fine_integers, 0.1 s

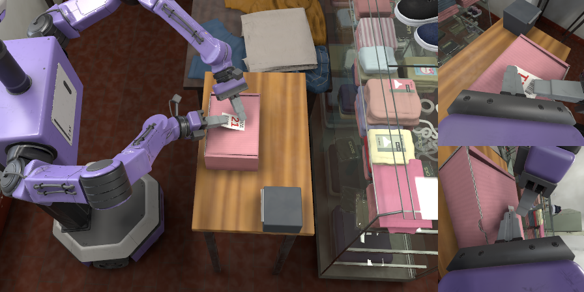R 578 -31 120, 89 28 -36, 39 -7 92, 0. L 641 -26 124, 30 -72 -63, -93 -35 -3, 0. Camera 559 -689 1196, 0 47 -88, 100 -9 -5
57770,-3096,11960,14517,16432,12923,29,64081,-2595,12419,20286,-14231,9989,0

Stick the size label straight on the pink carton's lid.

57695,-3083,11938,14519,16440,12915,34,64036,-2662,11254,20282,-14223,9996,38
